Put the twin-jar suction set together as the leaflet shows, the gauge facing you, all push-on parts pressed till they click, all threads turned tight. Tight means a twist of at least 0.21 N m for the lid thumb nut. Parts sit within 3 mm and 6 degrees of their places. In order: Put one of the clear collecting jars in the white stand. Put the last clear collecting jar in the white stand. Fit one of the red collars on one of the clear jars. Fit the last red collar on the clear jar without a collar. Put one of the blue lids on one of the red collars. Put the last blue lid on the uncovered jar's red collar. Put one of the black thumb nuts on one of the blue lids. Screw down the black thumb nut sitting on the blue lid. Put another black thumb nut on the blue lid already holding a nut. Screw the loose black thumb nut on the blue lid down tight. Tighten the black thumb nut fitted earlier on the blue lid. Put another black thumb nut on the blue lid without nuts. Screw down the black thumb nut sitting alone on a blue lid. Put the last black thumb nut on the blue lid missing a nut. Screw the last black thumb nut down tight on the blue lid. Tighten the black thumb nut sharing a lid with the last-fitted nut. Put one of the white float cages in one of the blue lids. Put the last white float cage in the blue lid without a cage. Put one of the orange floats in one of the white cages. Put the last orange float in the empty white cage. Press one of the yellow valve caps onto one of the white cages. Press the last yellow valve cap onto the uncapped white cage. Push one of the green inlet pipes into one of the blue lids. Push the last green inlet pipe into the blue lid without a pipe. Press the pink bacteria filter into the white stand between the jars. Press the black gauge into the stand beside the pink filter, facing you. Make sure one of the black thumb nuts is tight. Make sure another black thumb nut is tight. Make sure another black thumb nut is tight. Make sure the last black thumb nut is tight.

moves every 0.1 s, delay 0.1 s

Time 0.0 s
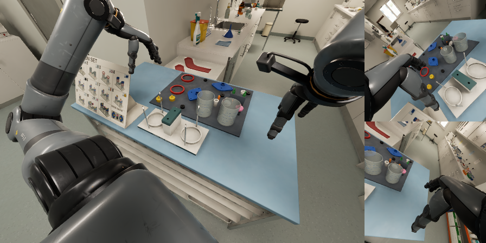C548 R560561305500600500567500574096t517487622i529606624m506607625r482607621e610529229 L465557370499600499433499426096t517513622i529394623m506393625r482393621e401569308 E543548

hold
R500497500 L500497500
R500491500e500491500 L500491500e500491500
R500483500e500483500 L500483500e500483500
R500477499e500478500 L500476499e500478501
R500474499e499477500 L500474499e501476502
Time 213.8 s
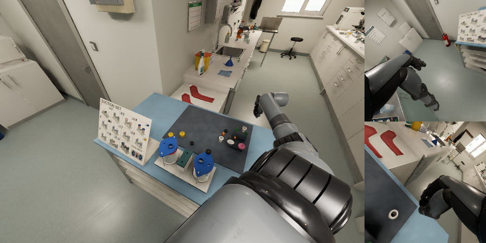C546 R625649415500600500524500597019t516527624i525563625m506563625r486543556e589592308 L355557218501600499562499422096t517513622i529394623m506393625r482393621e406570145 E462545

R500481500e500481500 L500481500e500481500
R500481500e499481500 L500482500e501481500
R500480500e500480500 L500481499e500481500
R500481500e500481500 L500481499e500481500
R500483500e499482500 L500483500e501482500
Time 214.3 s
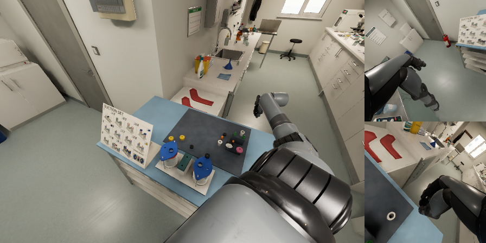C546 R625649415500600500524500597019t516527624i525563625m506563625r486543556e589592308 L355557218501600499562499421096t517513622i529394623m506393625r482393621e406570145 E462545

R500488500e498482501 L500487500e502484499
R500493500e498488501 L500493500e502490499
L500498500
hold
hold
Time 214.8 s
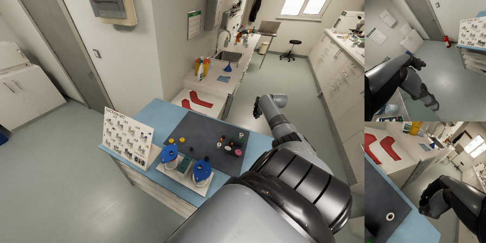C546 R625651415500600500524500597019t516527624i525563625m506563625r486543556e588592309 L355559218501600499562499421096t517513622i529394623m506393625r482393621e407570144 E462545

hold
hold
R486500493500494500500
R472500486500487500500
R463501481500483500500
R456501478500480500500
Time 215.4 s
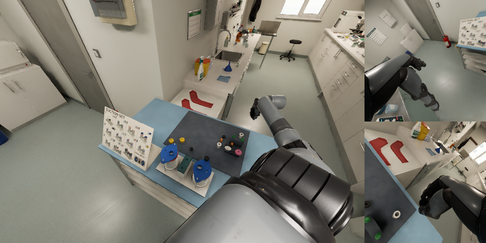C546 R617651411501600500512500599019t516527624i525563625m506563625r486543556e591594303 L355558218501600499562499421096t517513622i529394623m506393625r482393621e407570144 E462545

R452502477500479501500
R452503477500479501500
R453503477499478501500
R453502478499478501500
R452502478499478501500t503517495
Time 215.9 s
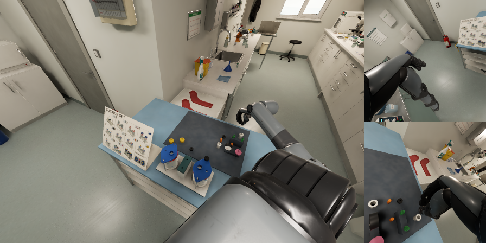C546 R592652399501600500473500596019t516527624i525563625m506563625r486543556e595599288 L355559218501600499562499421096t517513622i529394623m506393625r482393621e407570144 E462545

R453503477500479500500
R453503476500479500500
R452502477499478501500
R452502477499478501500
R452502478499478501500
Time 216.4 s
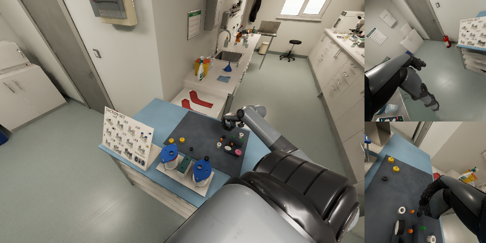C546 R567653386501600501437500578019t516527623i525563625m506563625r486543556e597599282 L355559218501600499562499421096t517513622i529394623m506393625r482393621e407570145 E462545

R453503478499479501500
R453502477500479500500
R452502477500478500500
R452502477499478500500
R453502478499479501500t502515496i499491498
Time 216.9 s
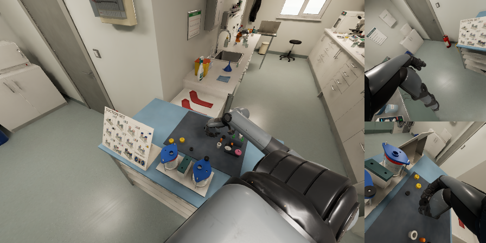C546 R541654374501600501412501547019t516527623i525563625m506563625r486543556e596600283 L355558218501600499562499421096t517513622i529394623m506393625r482393621e407570144 E462545

R453502478500479501500t502517496m500491497
R453502478500479500500t502514496i499492497m500492497
R454502477500479500500t502515496i499491497
R454502477499479501500t502516496
R454501478499479501500t502517495
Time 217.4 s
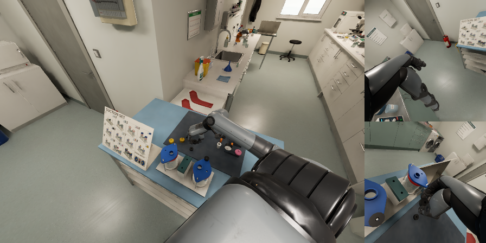C546 R515656361501600501400500508019t516527624i525562625m506563625r486543556e592601290 L355558218501600499562499421096t517513622i529394623m506393625r482393621e407570144 E462545

R455501479500480500500
R458502480500481500500
R466502483500485500500
R476501488500489500500
R487500493
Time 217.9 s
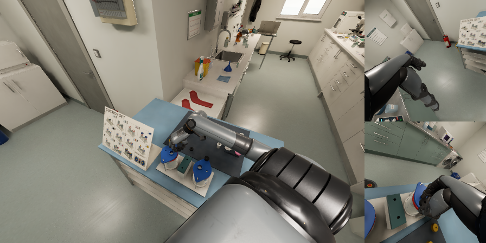C546 R494657351501600501403501475019t516527623i525563625m506563625r486543556e583604301 L355559218501600499562499421096t517513622i529394623m506393625r482393621e407570144 E462545

R496499498499498501500
hold
hold
B499500500
B492500500
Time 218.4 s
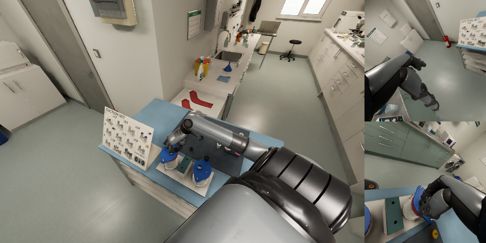C546 R491657350500600500404500471019t516527623i525563625m506563625r486543556e581604303 L355558218501600499562499421096t517513622i529394623m506393625r482393621e407570144 E462545

B479500500
R502499497 B464500500
B453500500
B445500500
B442500499
